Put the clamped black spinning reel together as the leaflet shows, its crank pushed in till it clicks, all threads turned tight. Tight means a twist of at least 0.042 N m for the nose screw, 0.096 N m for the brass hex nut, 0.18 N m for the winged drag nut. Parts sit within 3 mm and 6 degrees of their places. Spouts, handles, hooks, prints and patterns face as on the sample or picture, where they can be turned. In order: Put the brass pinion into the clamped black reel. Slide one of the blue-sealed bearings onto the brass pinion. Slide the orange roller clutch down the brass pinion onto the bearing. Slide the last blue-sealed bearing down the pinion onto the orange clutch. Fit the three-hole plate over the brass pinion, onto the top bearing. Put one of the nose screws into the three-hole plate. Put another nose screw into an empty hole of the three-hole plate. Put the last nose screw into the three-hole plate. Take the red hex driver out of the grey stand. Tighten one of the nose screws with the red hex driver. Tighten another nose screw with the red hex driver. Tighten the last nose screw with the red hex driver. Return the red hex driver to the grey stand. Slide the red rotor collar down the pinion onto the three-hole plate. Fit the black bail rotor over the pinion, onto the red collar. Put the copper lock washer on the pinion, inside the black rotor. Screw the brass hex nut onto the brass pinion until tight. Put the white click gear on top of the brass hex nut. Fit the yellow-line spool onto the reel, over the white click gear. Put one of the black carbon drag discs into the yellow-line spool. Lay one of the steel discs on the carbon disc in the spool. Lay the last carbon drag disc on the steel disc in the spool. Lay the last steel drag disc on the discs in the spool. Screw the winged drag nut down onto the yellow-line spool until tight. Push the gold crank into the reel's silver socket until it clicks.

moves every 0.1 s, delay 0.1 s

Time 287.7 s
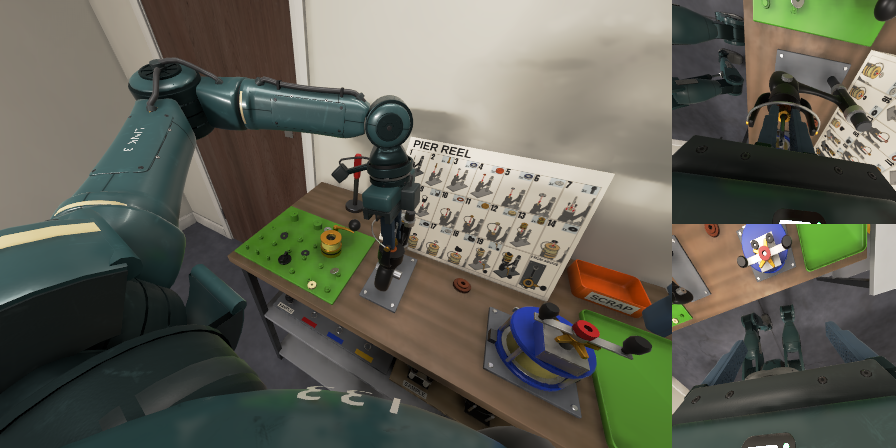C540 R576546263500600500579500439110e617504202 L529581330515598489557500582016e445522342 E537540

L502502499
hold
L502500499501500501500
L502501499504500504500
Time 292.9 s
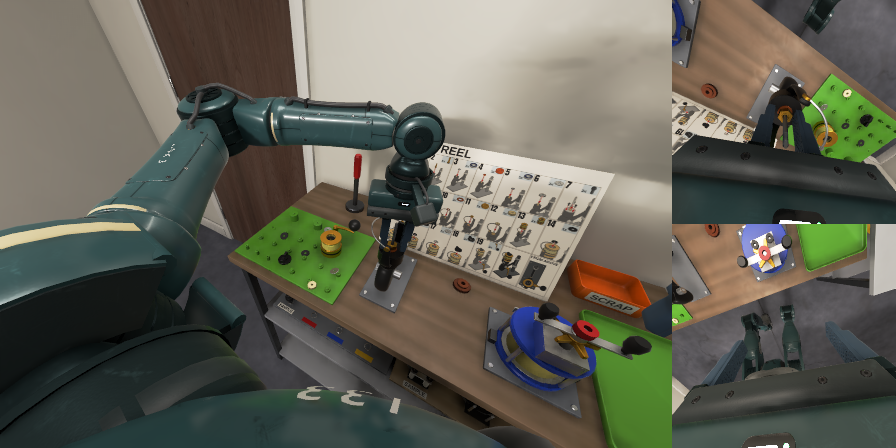C540 R576546263500600500579500439110e617504202 L529583329500600500401500513026e456529345 E537540

L500500500500447500500
L500500500500448500500
L500500501500447500500e501495499
L501500501500447500500
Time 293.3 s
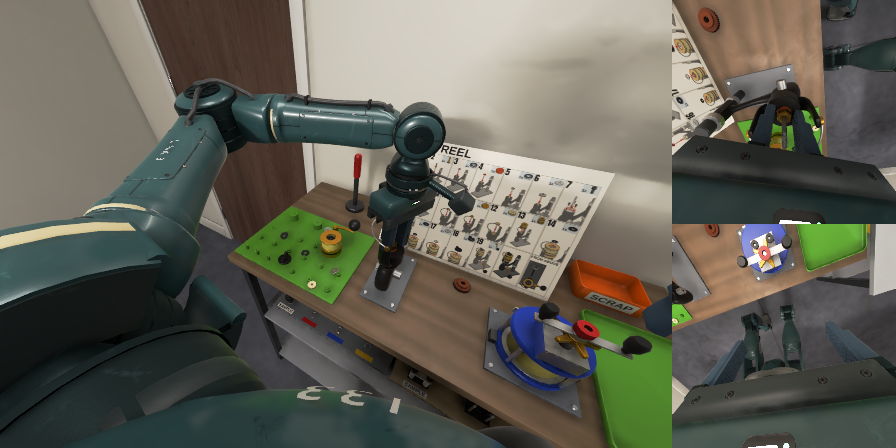C540 R576546263500600500579500439110e617504202 L529583329499600500422499437026e456528345 E537540

L501499500500448500500
L500500500500448500500e499495499
L499500500500447500500
L500500500500447500500
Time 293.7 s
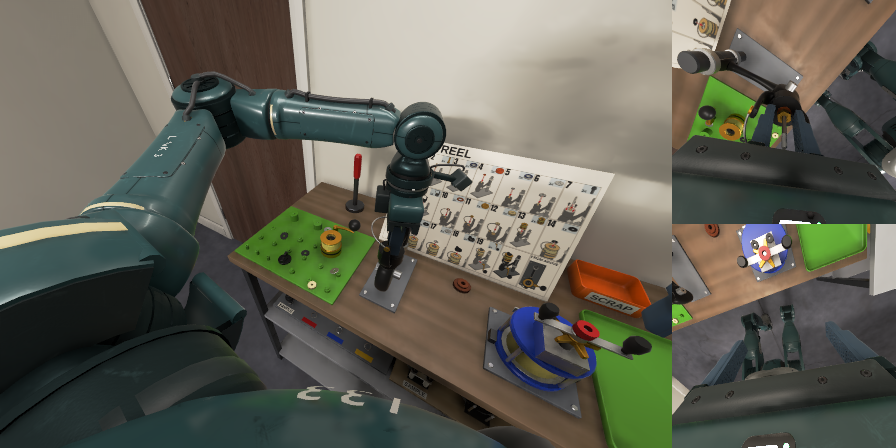C540 R576546263500600500579500439110e617504202 L529583330500600500492500400026e456526344 E537540

L500500501500447500500e499495499
L500500501500447500500
L500499500500447500500e500492498
L499500500500448500500
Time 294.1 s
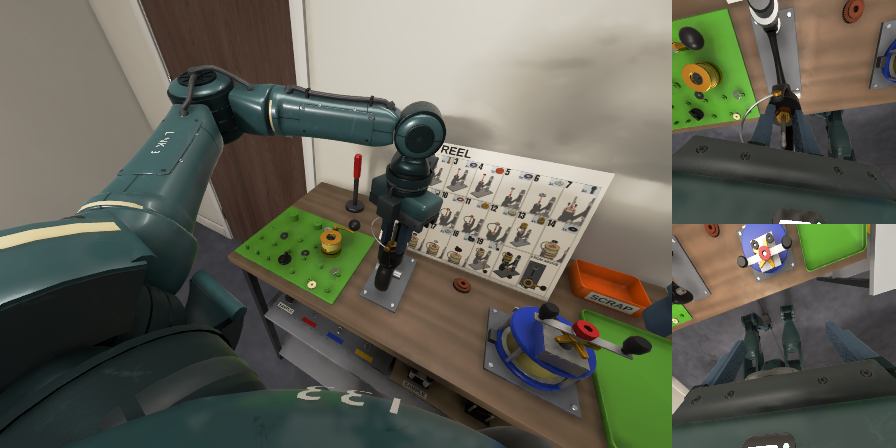C540 R576546263500600500579500439110e617504202 L529583330499600500566500425026e456524344 E537540

L499500500500447500500
L500500500500446500500e499495499
L500500500500448500500
L500500500500448500500e499492498
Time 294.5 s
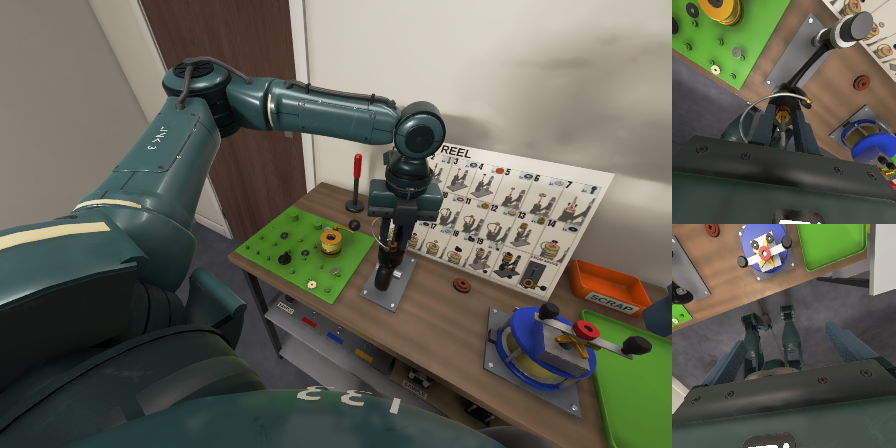C540 R576546263500600500579500439110e617504202 L529583330499600500600501496026e456521343 E537540

L500500500500451500500
L500499500500469500500
hold
L500500500
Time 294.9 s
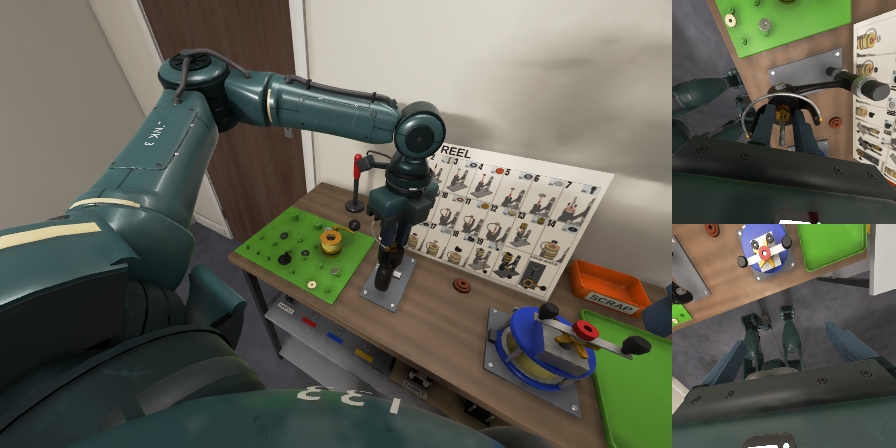C540 R576546263500600500579500439110e617504202 L529583330499600500586501551026e456519343 E537540

hold
L500500500500500500500
L499500500
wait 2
L500499500500500500474
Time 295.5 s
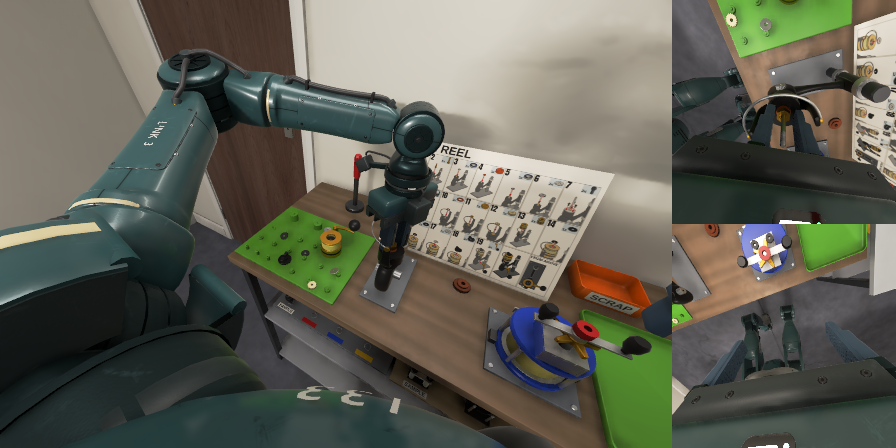C540 R576546263500600500579500439110e617504202 L529583330499600500586501551026e455519343 E537540

hold
hold
hold
L501500500500504500500
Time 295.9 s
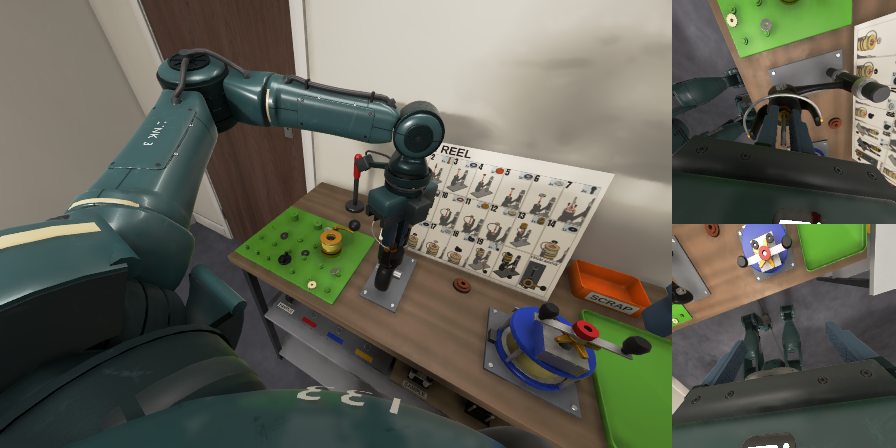C540 R576546263500600500579500439110e617504202 L529582330499600500586501551016e455519343 E537540

L501500500500522499500
L501500500500542499500e499504501
L501500500500552500500
L500500500500553500500
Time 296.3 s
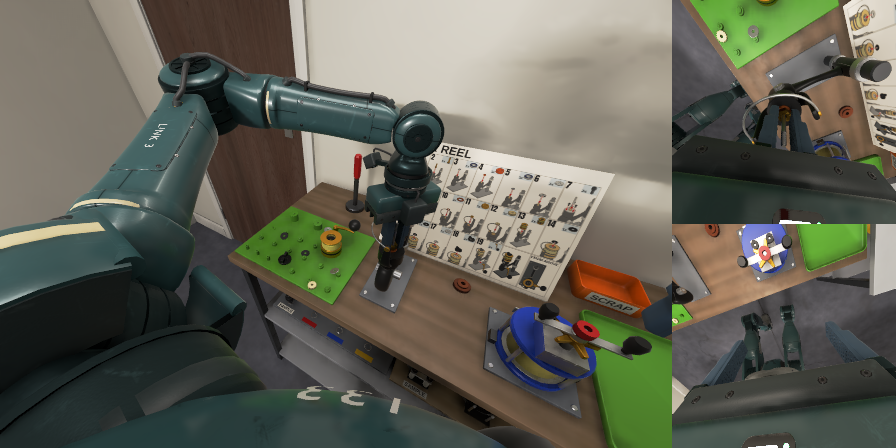C540 R576546263500600500579500439110e617504202 L529582330500600499598500520016e455520343 E537540

L500500500500553500500e500504501
L500500499500552500500
L500500499500553500500
L500500499500553500500
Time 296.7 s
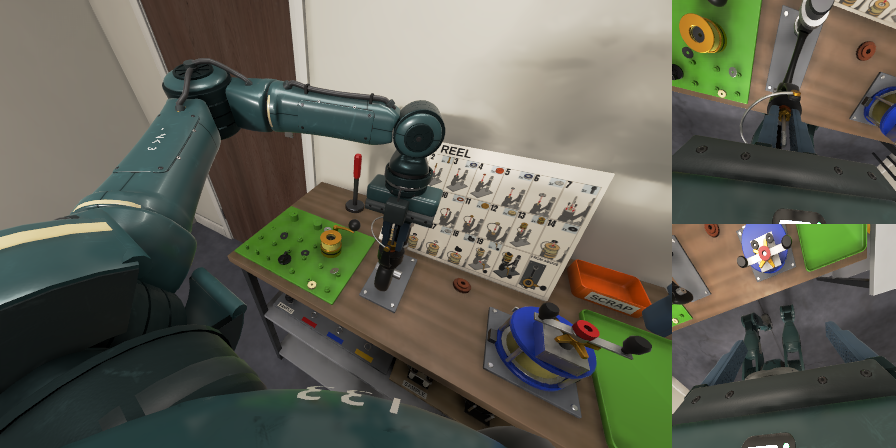C540 R576546263500600500579500439110e617504202 L529582330499600500582500443016e455522344 E537540

L500500500500552500500e500504501
L500500500500553500500
L500500500500553500500
L500500500500553500500e500504501
